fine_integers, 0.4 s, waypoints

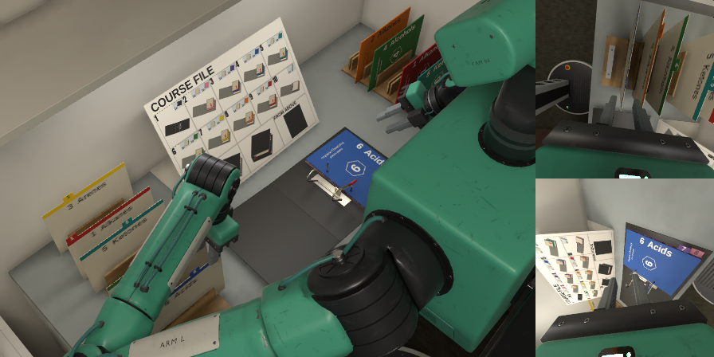R 405 -322 1011, 63 34 -70, -68 -20 -70, 28. L 430 215 1047, 3 15 -99, 100 -3 3, 30. Base. Camera -86 574 2086, 42 -43 -79, -72 -70 0
40514,-32230,101094,-19626,13764,-4488,2828,43044,21490,104711,-21876,-21272,-1932,2976,0,0,0

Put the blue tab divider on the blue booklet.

40397,-32356,101172,-19710,13421,-4594,2828,43022,22230,104524,-21623,-21025,-1902,2976,7,4,-3
